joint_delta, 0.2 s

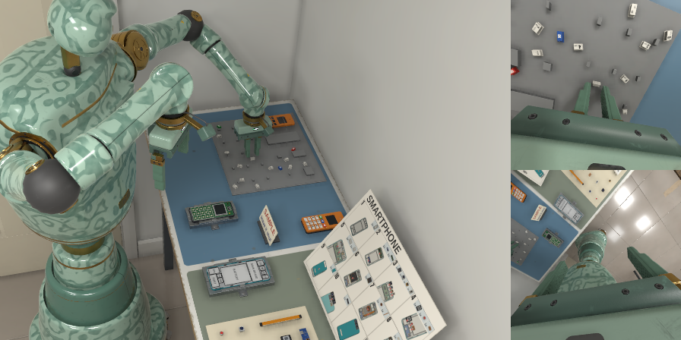R joints 138 36 -95 108 -92 123 -149, 347 -138 510, 0 0 -100, 0 -100 0, 110. L joints 31 78 -61 95 95 -62 -20, 352 476 30, 7 -9 -99, -79 -61 0, 20. Torso joints 391. Base. Camera 761 -1052 1465, -18 70 -69, 95 31 7

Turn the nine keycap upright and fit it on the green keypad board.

L496490498488493507495499 B500500500
